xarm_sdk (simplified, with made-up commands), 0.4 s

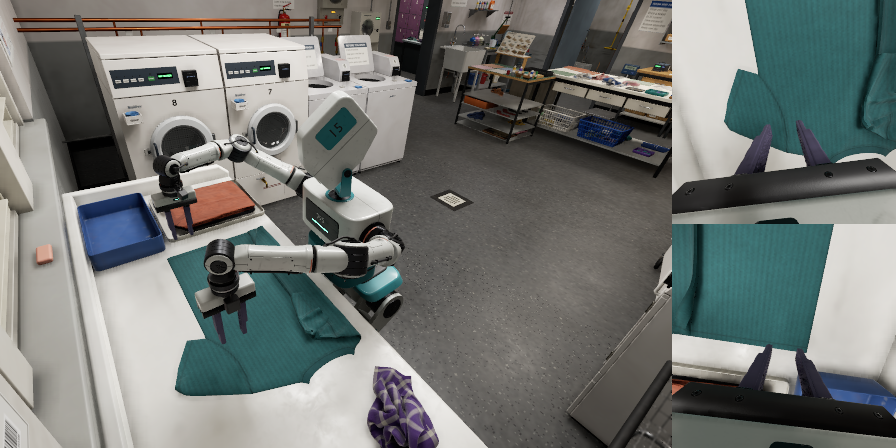R 552 -266 964, 0 0 -100, 100 0 0, 44. L 573 232 965, 0 -1 -100, -100 0 0, 45. Base. Camera 738 839 1731, -51 -65 -57, -81 59 6
right.set_servo_cartesian([552.1, -266.0, 964.4, -179.7, 0.1, 90.2])
right.set_gripper_position(289)
left.set_servo_cartesian([573.2, 231.9, 964.7, 179.9, -0.4, -89.9])
left.set_gripper_position(300)
base.move(0.0, 0.0, 0.0)

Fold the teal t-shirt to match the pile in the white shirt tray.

right.set_servo_cartesian([557.5, -266.3, 959.6, -179.7, 0.1, 90.2])
left.set_servo_cartesian([579.0, 232.8, 959.8, 179.9, -0.4, -89.9])
base.move(0.1, 0.0, 0.0)
